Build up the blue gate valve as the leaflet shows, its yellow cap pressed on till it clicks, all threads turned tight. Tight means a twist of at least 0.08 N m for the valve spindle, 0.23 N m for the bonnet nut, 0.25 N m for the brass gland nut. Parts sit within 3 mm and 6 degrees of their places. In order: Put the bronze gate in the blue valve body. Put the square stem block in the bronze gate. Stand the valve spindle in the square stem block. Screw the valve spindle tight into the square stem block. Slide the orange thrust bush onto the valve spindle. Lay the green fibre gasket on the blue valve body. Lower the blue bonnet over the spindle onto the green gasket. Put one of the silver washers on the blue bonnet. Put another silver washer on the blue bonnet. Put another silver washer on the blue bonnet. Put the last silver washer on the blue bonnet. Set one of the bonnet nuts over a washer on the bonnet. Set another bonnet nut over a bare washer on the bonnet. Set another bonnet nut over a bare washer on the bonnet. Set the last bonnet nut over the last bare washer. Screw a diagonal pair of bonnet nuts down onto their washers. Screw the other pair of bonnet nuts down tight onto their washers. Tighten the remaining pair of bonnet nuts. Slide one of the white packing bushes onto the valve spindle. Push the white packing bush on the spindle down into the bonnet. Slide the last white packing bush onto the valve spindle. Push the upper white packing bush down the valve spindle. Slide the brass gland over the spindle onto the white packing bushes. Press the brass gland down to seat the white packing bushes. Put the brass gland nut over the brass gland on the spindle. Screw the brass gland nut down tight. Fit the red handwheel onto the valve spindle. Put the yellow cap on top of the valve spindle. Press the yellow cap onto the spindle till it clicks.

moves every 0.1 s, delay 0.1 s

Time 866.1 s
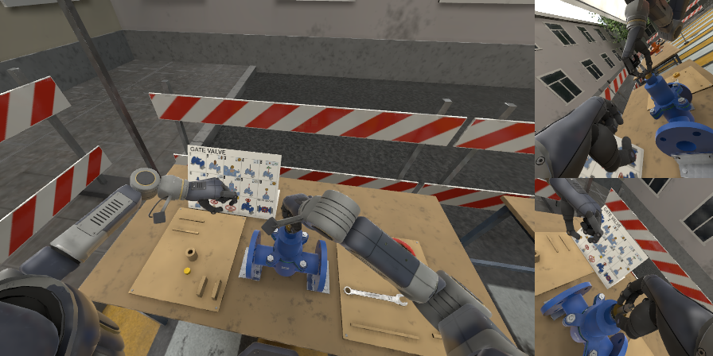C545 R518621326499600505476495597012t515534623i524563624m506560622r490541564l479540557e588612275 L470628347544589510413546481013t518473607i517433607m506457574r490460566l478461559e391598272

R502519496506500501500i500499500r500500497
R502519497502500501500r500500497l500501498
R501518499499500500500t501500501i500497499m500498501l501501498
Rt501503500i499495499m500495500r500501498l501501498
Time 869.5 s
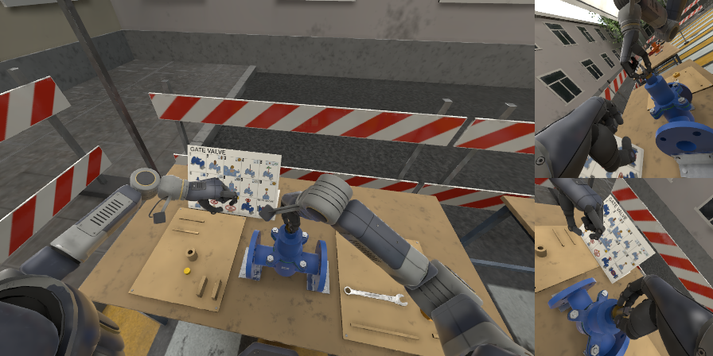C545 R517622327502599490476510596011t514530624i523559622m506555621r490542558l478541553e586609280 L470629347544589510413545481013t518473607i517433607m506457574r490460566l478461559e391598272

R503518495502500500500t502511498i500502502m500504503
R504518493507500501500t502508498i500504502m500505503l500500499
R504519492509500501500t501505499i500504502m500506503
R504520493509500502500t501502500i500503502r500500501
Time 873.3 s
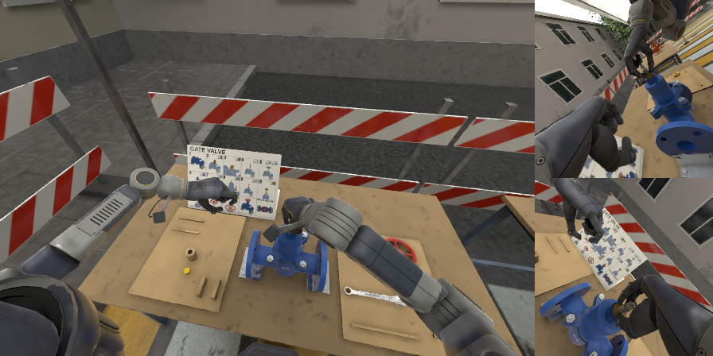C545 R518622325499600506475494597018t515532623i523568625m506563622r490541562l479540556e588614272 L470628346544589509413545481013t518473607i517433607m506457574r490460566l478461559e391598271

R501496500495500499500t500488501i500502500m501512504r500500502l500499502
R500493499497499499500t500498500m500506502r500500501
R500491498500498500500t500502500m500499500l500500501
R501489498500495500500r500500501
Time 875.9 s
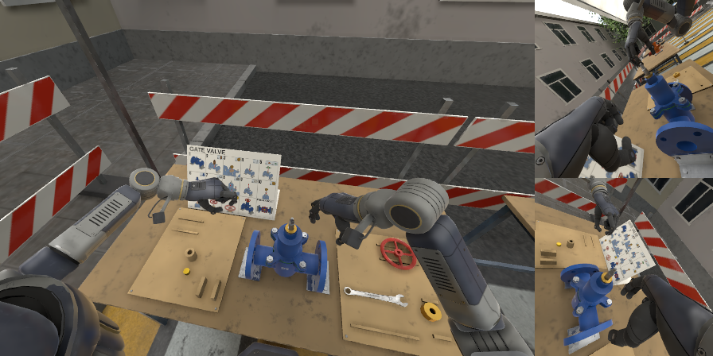C545 R542616318500600500441500581066t515506624i523587625m507587625r490541566l479539560e599614259 L470628346544589509413545481013t518473607i517433607m506457574r490460566l478461559e390598271

R544524486500494500500e496516453
R544524486500495500500e492514459
R543524486500495499500e491511465
R543524486500494499500
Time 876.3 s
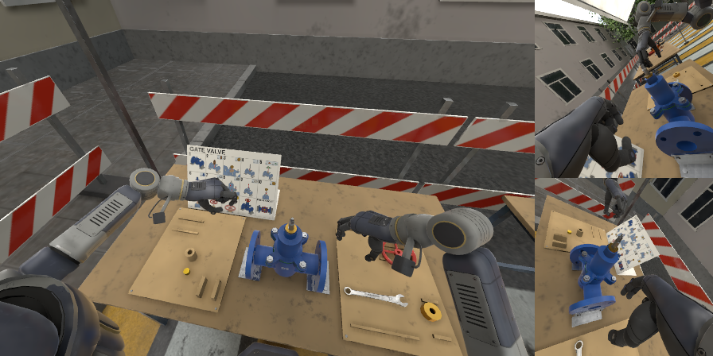C545 R561627312499600501434499575066t515506624i523587625m507587625r490541566l479539560e597622237 L470628346544589509413545481013t518473607i517433607m506457574r490460566l478461559e390598271

R544524485500494499500
R544524485500494499500
R543524486500494499500
R543523486499494500500
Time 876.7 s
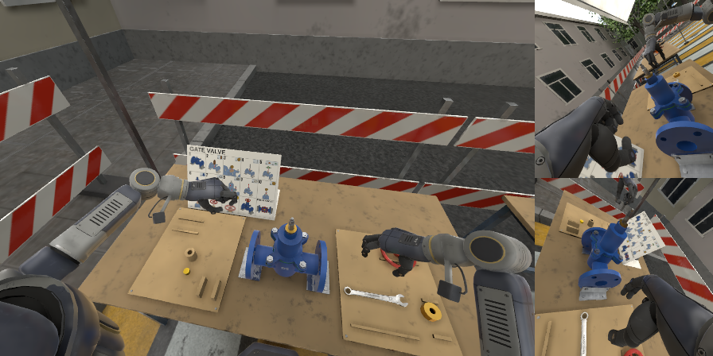C545 R580638306500600501428499569066t515506624i523587625m507587625r490541566l479539560e593625226 L470628346544589509413545481013t518473607i517433607m506457574r490460566l478461559e390598271

R543523486499494500500e508494490
R543524486500494499500e510493491
R543524486500495499500e510492493
R543523486500495500500
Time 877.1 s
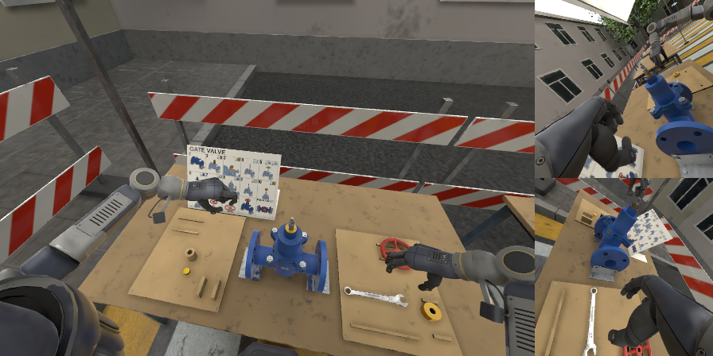C545 R599649300500600500422500562066t515506624i523587625m507587625r490541566l479539560e594623221 L470628346544589509413545481013t518473607i517433607m506457574r490460566l478461559e390598271

R543523486500494499500
R543524486500494499500
R542524487500494500500
R540526487500495499500
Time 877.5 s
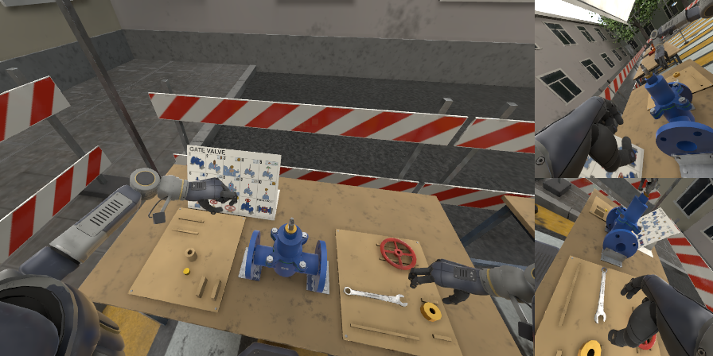C545 R619660294499600500417500556066t515506624i523587625m507587625r490541566l479539560e600619220 L470629346544589509413545481013t518473607i517433607m506457574r490460566l478461559e390598271

R534531489500496499500
R526535491500496499500
R515532494e507495509
R506526497
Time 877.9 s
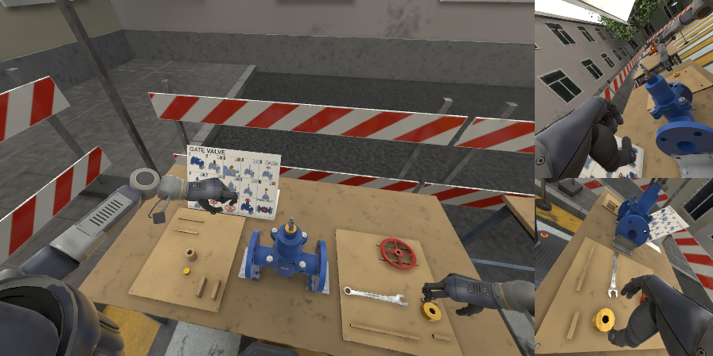C545 R632674290500600500413500550066t515506624i523587625m507587625r490541566l479539560e606615225 L470629346544589509413545481013t518473607i517433607m506457574r490460566l478461559e390598271

R502516499
R500507500501500500500
R499502499
hold
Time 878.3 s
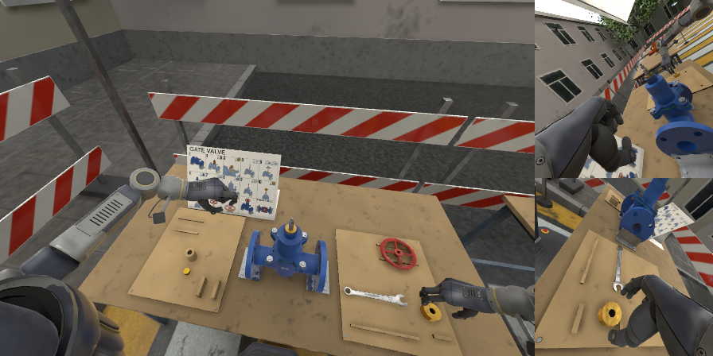C545 R634680290500600500413500550066t515506624i523587625m507587625r490541566l479539560e607614227 L470628346544589509413545481013t518473607i517433607m506457574r490460566l478461559e390598271

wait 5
R499499500
hold
hold
R499500499
hold
hold
R499504498
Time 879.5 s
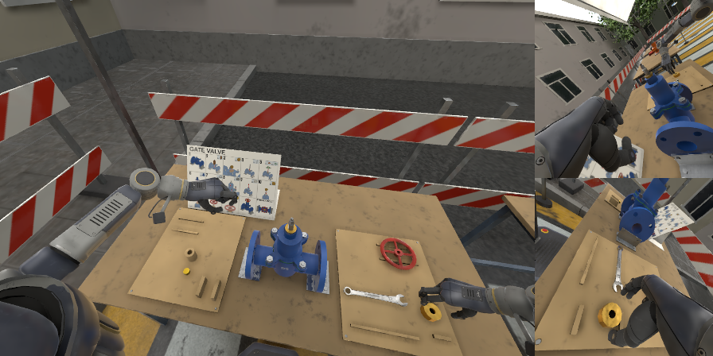C545 R633680290500600500413500550066t515506624i523587625m507587625r490541566l479539560e606615227 L470628346544589509413545481013t518473607i517433607m506457574r490460566l478461559e390598271

R499509498
R499514498
R499517499
R500516499
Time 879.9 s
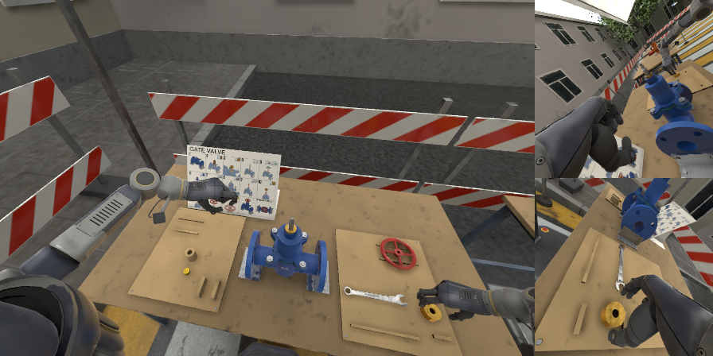C545 R633684289500600500413500550066t515506624i523587625m507587625r490541566l479539560e606615228 L470628346544589509413545481013t518473607i517433607m506457574r490460566l478461559e390598271

R500511499
R500506500
R499503499
R499501499
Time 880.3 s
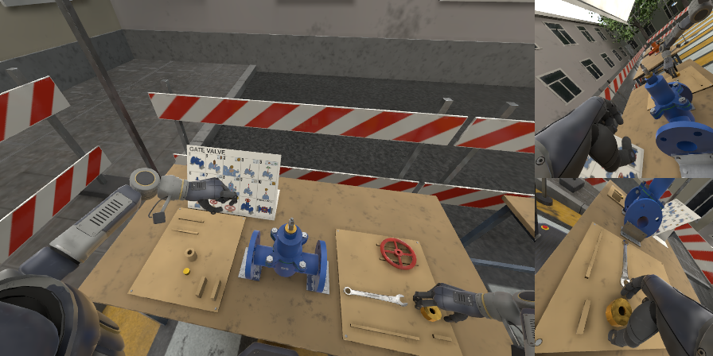C545 R633690289500600500413500550066t515506624i523587625m507587625r490541566l479539560e606615230 L470628346544589509413545481013t518473607i517433607m506457574r490460566l478461559e390598271

hold
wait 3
Rt500505500i500495500m500495500
hold
Rt500505500m500495500
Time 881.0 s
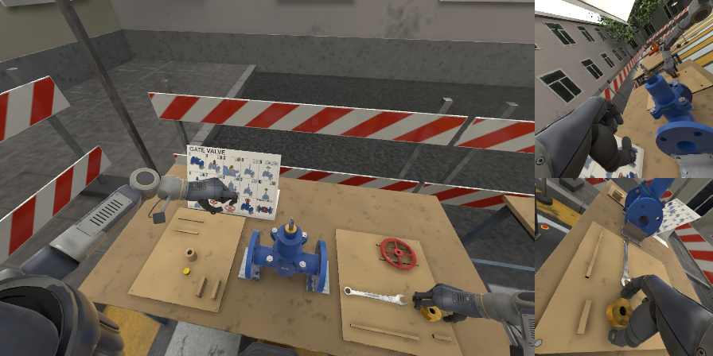C545 R633690289500600500413500550064t515507624i523586626m507587625r490541566l479539560e606616230 L470628346544589509413545481013t518473607i517433607m506457574r490460566l478461559e390598271

Rt500505500i500495500m500495500
Ri500495500m500495500
Rt500504500i500495500m500495500
Rt500504500i500495500m500495500
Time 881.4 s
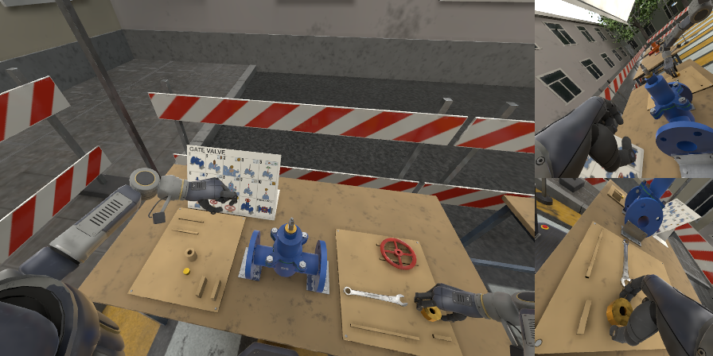C545 R633690289500600500413500550051t515513624i523579626m507580625r490541566l479539560e606616230 L470628346544589509413545481013t518473607i517433607m506457574r490460566l478461559e390598271

Rt500504500i500495500m500495500
Rt500499500i500495500m500495500
Rt500504500i500498500m500498500
Rt500513498i500496499m500496499r500500498l500500498
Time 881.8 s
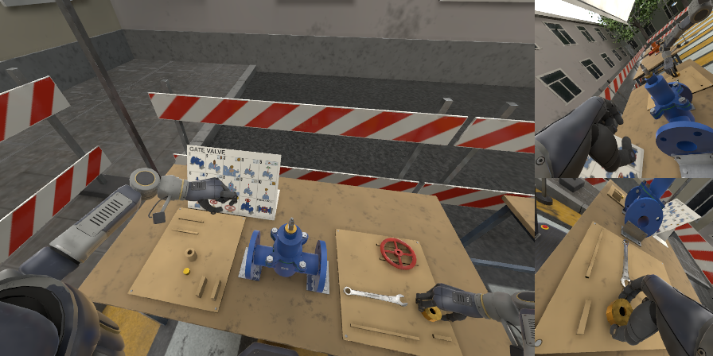C545 R633690289500600500413500550045t515513625i523574626m507574625r490541566l479539560e606615230 L470628346544589509413545481013t518473607i517433607m506457574r490460566l478461559e390598271

Rt501522496i499493498m499494497r500500497l501500497
Rt501522496i499491498m499492497
R500499500t502521496i499489498m500489497r500500497l501501497
R500498500r500500497
